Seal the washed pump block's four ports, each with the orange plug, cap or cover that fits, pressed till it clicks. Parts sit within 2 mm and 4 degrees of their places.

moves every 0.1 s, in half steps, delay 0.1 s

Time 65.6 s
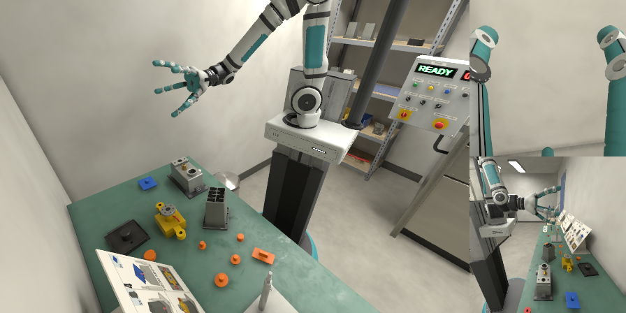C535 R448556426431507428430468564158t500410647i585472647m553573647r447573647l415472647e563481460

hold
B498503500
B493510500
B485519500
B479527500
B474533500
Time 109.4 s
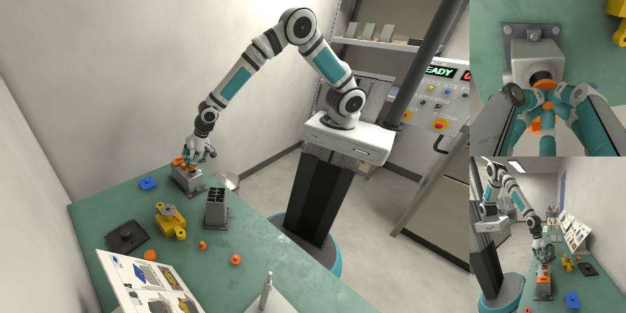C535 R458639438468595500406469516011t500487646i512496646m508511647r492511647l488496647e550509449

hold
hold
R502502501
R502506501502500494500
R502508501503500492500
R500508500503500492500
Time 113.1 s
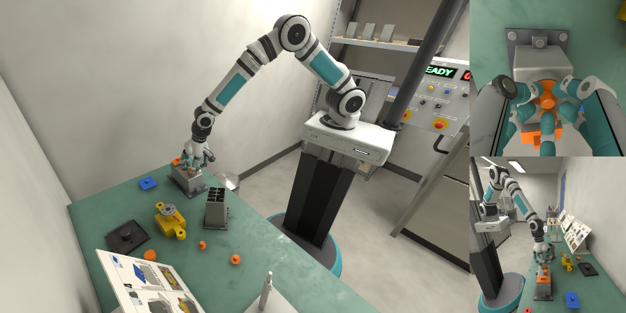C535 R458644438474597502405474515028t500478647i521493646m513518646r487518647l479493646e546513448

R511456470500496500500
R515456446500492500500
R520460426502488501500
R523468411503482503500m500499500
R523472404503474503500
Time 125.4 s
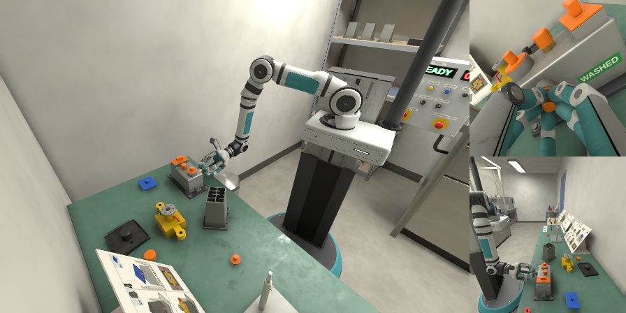C535 R468661455427517434515598509015t500487646i514496647m509514647r491513647l487496646e533551489

R503498499i509497500m505506500r495506500l490496501
Ri505498501m503503501r497503501l494498502
R506498502m501500501r499501501l498499501
R518496515503500499500i499500500
R534492529506500494500
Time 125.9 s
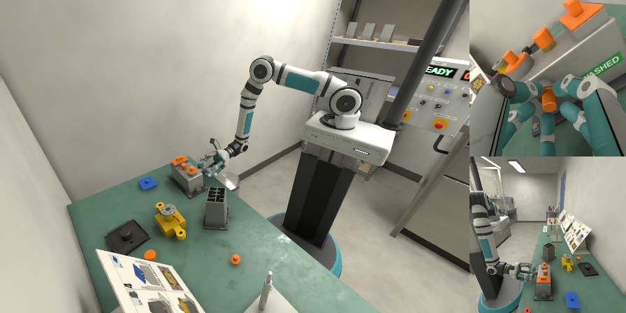C535 R468661455427517434515598509030t500478646i522493647m514519647r486518647l478493647e533551489

R544474537511500487500
R544454537517500481500
R538434530521500478500
R529422521518500479500
R521428514511498487500
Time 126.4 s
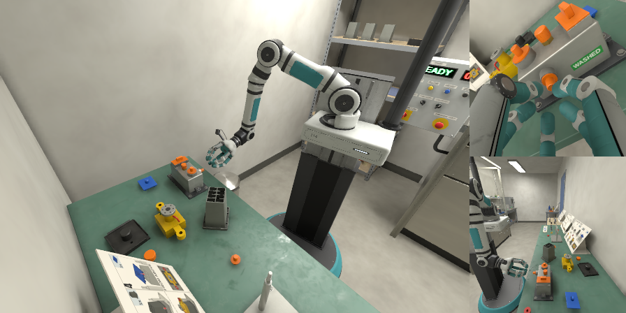C535 R478653464430535437528594521029t500478646i521493647m513518647r487518647l478493647e541532493

R514444509
R506468506501500498500
hold
hold
hold
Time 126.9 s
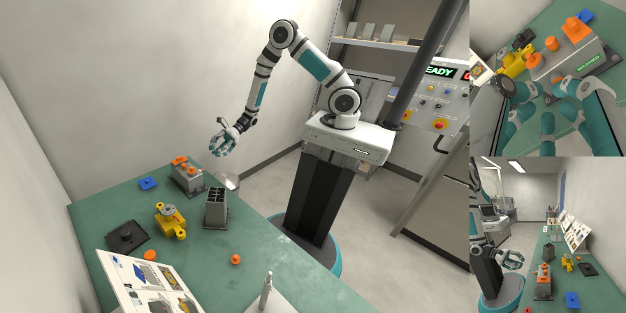C535 R481641466433542439533591526029t500478646i521493647m513518647r487518647l479493647e549518491

hold
hold
hold
hold
hold
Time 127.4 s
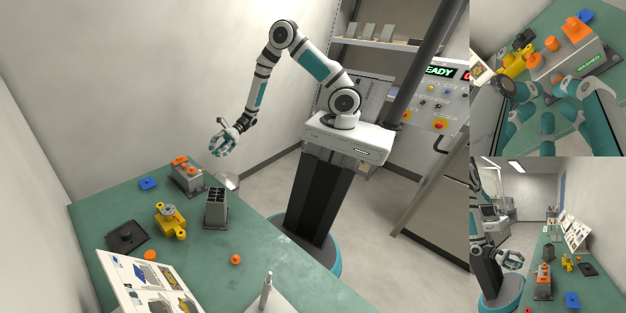C535 R481641466433542439533591526029t500478646i521493647m513518647r487518647l479493647e549518491

hold
hold
hold
hold
hold
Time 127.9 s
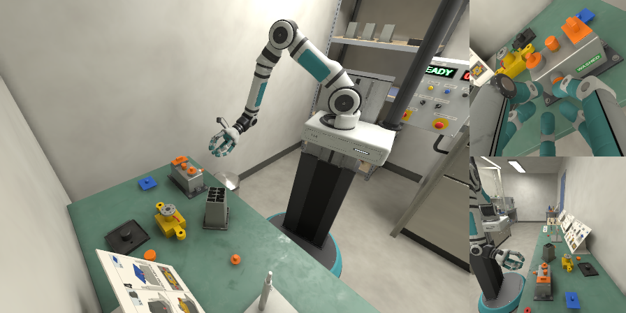C535 R481641466433542439533591526029t500478646i521493647m513518647r487518647l478493647e549518491

done
